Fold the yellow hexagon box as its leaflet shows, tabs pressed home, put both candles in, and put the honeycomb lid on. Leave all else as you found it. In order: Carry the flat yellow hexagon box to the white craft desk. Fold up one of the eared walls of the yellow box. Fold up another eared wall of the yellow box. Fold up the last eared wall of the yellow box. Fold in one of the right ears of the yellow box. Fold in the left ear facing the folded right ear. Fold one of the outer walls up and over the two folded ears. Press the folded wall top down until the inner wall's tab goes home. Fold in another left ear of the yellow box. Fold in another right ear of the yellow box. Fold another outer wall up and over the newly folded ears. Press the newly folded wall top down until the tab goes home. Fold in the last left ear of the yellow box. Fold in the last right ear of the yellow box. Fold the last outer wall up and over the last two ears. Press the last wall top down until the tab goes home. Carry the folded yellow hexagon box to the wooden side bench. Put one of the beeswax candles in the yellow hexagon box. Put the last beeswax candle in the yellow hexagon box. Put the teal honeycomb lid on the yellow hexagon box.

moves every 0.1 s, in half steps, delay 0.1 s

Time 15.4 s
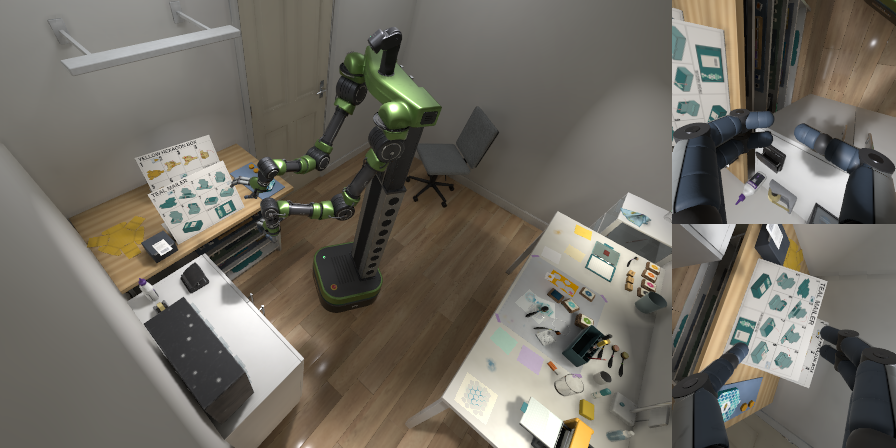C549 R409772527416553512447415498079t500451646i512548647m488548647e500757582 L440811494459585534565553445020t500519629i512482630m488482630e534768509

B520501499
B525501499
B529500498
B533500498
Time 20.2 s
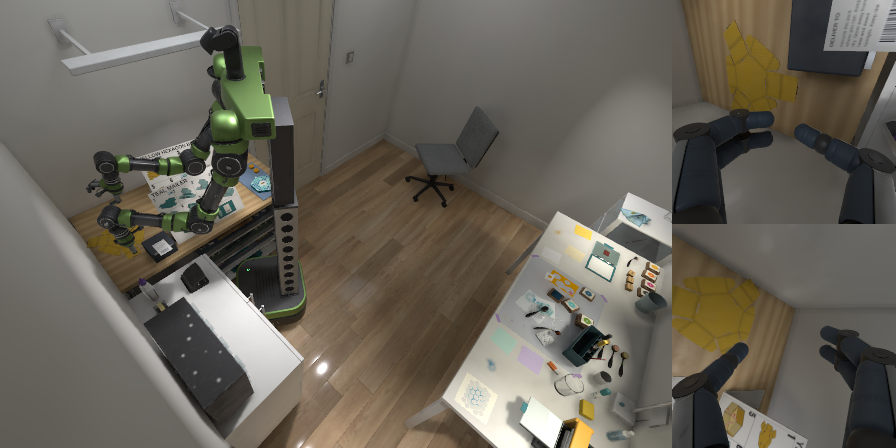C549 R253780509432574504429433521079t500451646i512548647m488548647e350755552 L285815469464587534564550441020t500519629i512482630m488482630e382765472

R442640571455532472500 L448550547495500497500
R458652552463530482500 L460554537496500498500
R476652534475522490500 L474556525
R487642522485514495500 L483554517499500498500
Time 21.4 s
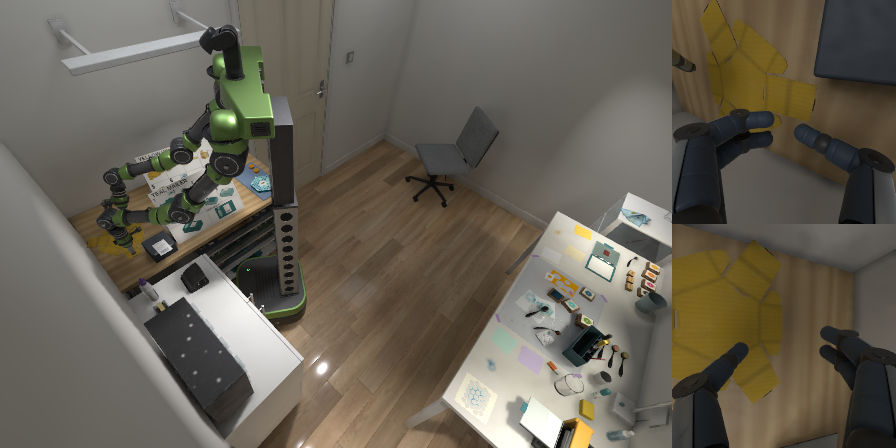C549 R241829523447585493427460555079t500451646i512548647m488548647e336748564 L274834479467589531565546439020t500519629i512482630m488482630e365754476

hold
R502496499 L502498499
R503496497 L503498497
R503496497
hold
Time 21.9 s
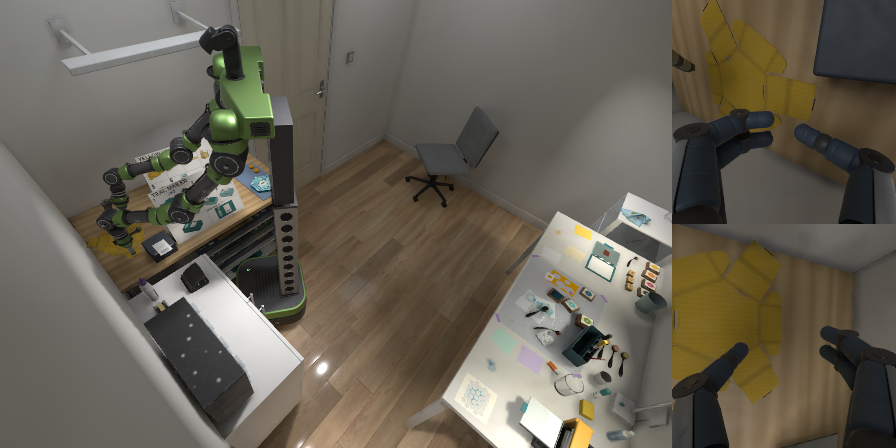C549 R241829523448585493427460555079t500451646i512548647m488548647e336748564 L274834479467589531565546439020t500519629i512482630m488482630e365754476

hold
hold
R503502500 L503502500
R503514500e493512498 L503516500e493512501
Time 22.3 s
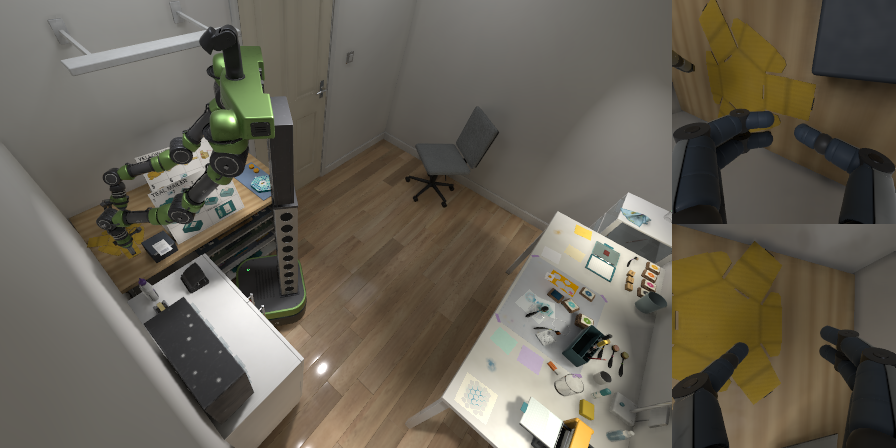C549 R241829523448585493427459555079t500451646i512548647m488548647e336748563 L274834479467589531565546439020t500519629i512482630m488482630e365754476

R503532500e496532498 L503534500e493530501
R504550502e496546498 L503550500e492544499
R503556500e492544497 L500556500e490546501
R503556500e492544497 L500556500e492546499
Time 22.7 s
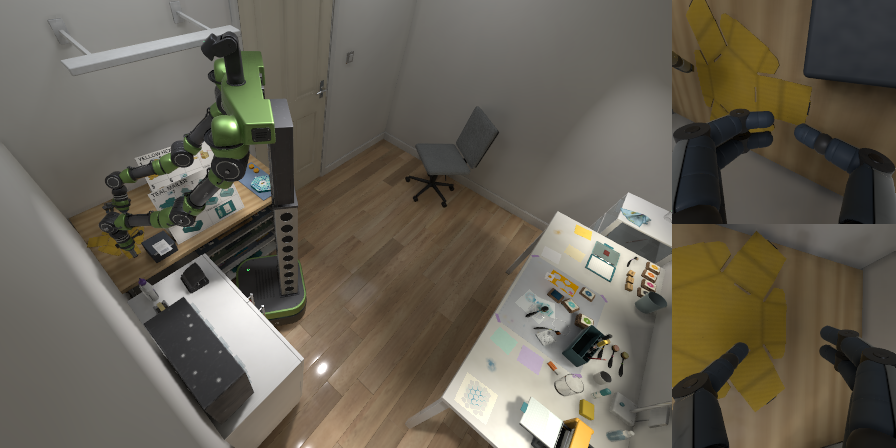C549 R241836523447585493427459555079t500451646i512548647m488548647e335753563 L274841479467589531565545439020t500519629i512482630m488482630e365759476

R503548500e496548498 L503546500e494550500
R504530502e499540498 L503530500e497540500
Re497520500 Le497518500
hold
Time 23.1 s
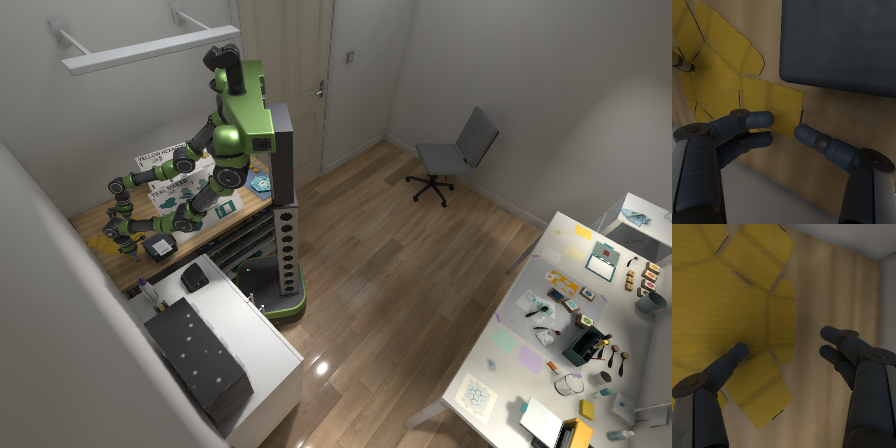C549 R241844523448585493427460555079t500451646i512548647m488548647e335762563 L274849479467589531565546439020t500519629i512482630m488482630e365768476

hold
hold
hold
R506506500 L506510500
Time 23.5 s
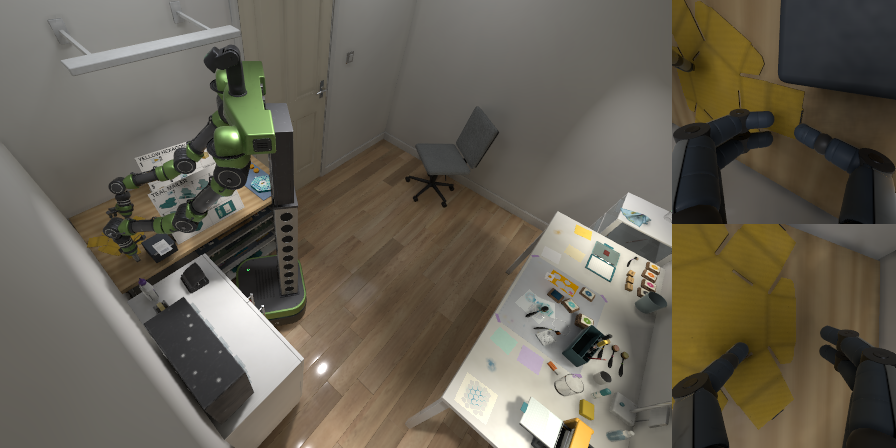C549 R241844523448585493427459555079t500451646i512548647m488548647e336763564 L274849479467589531565546439020t500519629i512482630m488482630e365769476

R508514501 L507520502497500500500
R508518501 L508524503
R507516502 L504520505
R507514502 L503514503500500500500
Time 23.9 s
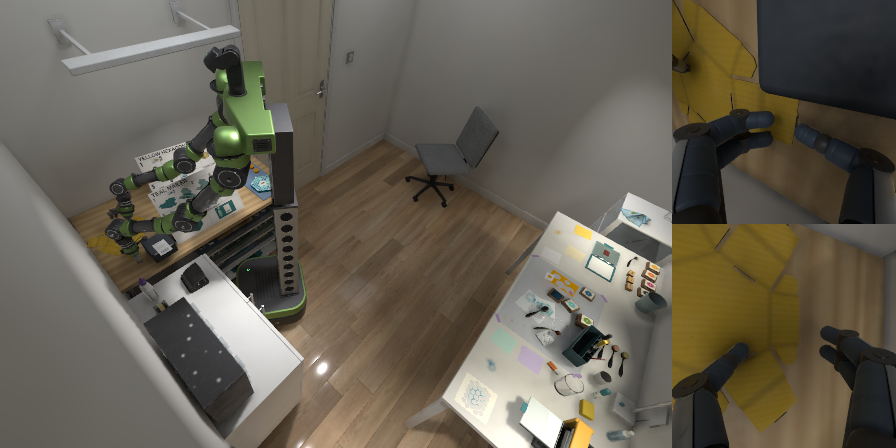C549 R241846523448585493427460555078t500452646i512548647m488548647e335763563 L274853479467589530565545439020t500519629i512482630m488482630e364768476

hold
Rt500497500 Lt500501501
R503512503t500496500 Lt500502501
Rt500495500
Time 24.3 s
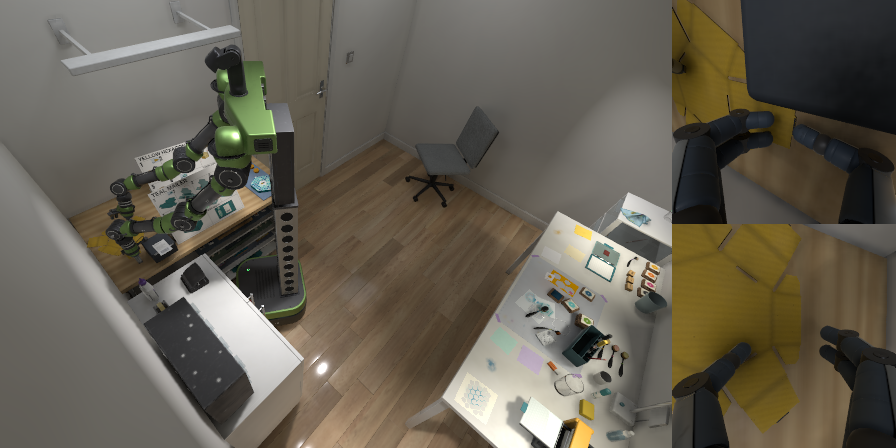C549 R242846522448585492427460555076t500454645i512548647m488548647e335762563 L274853479467589530565545439018t500517628i512482630m488482630e363767476

Lt500503502
Rt500494501 L500502500
Rt500493501 L498500501
L497500503t500503503
Rt500493500 L494500505
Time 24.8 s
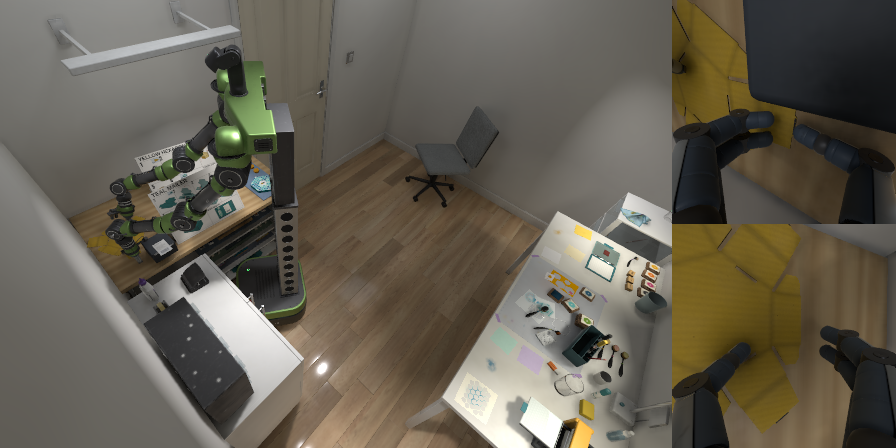C549 R241846522448585492427461556077t500453646i512548647m488548647e334761563 L274853479467589530565545439019t500518629i512482630m488482630e363767476

Rt500492500 L492502509t500503502
L492502509t500503502
L494502508
Rt500491500 L495500507
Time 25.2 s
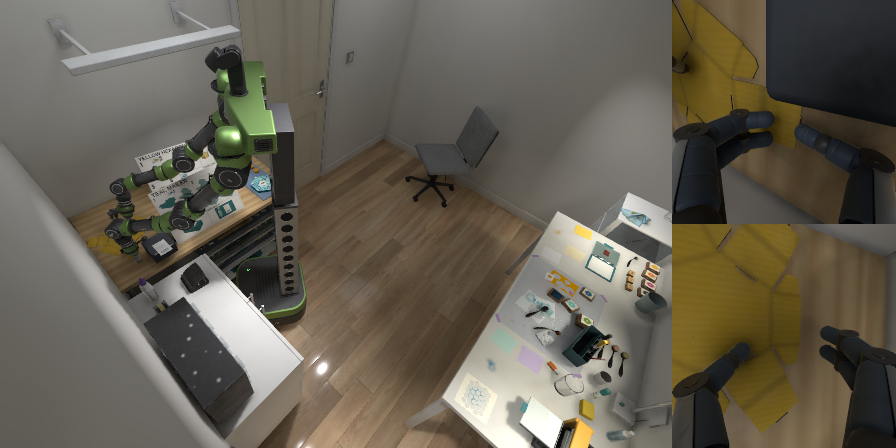C549 R241846523448585492427461556077t500453646i512548647m488548647e334761563 L273853480467590530566545439020t500520630i512482630m488482630e361766476

L497498505
Rt500490499 L497490505
L497482505
L495474510t500498500
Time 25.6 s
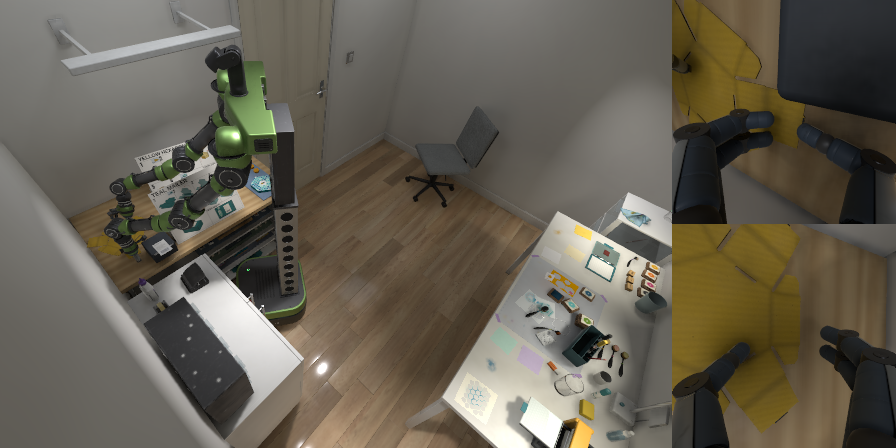C549 R241846523448585492427461555078t500453646i512548647m488548647e334761563 L273852480467590530566544439023t500522631i512482630m488482630e361766476

R507512502503502503500 L493470511t500496499
Rt500490500 L489470515t500495498
L484472519t500494497
L480474523t500493497
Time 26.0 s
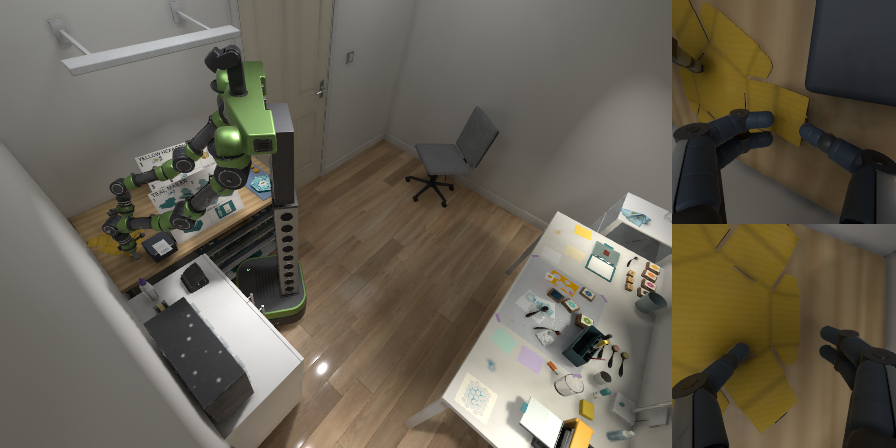C549 R241846523448585492427460556078t500452645i512548647m488548647e334762563 L272848481467590530566544439025t500524632i512482630m488482630e362766477

L478478524t500492497
Rt500489499 L487484516t500494498
R506514500 L498488504
L516498489
